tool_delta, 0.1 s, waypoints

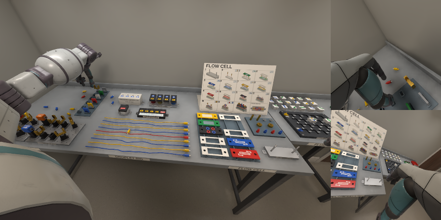R 480 338 184, 0 100 0, 59 0 81, 119, tips 21 -14 152, 30 130 154, 6 130 155. L -546 451 813, 1 100 0, 97 -1 -25, 30, tips 22 -23 153, 22 -93 154, 9 -55 93. Base. Head 36 40. Camera 560, 0 64 76, 100 0 0

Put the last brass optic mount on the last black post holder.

R499500500500500500500t500500500 L515501501502501494500t500501500i500500500m500500500 B500500500 E498500
